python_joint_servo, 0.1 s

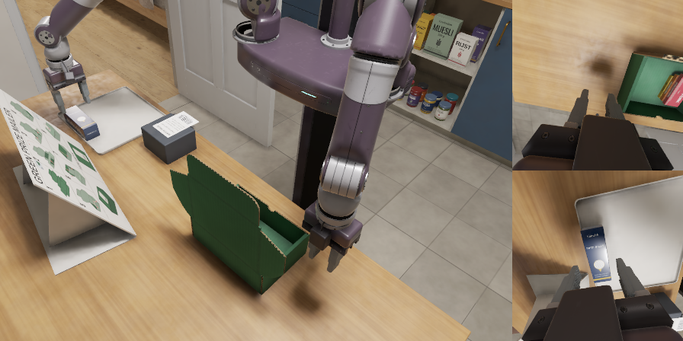R joints 42 71 8 51 0 51 51, 464 -553 920, -1 0 -100, -100 5 1, 67. L joints 22 35 25 97 0 22 -22, 417 330 956, 0 0 -100, -1 -100 0, 34. Torso joints 815. Base. Camera 864 532 1617, -55 -48 -68, -68 73 3
right.servo_j([0.733, 1.232, 0.133, 0.892, -0.005, 0.890, 0.890])
right.gripper.move(0.067)
left.servo_j([0.376, 0.615, 0.435, 1.697, -0.008, 0.392, -0.377])
left.gripper.move(0.034)
torso.move(0.815)
base.move(0.000, 0.000, 0.000)

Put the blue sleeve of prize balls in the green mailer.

right.servo_j([0.731, 1.302, 0.139, 0.851, -0.005, 0.854, 0.892])
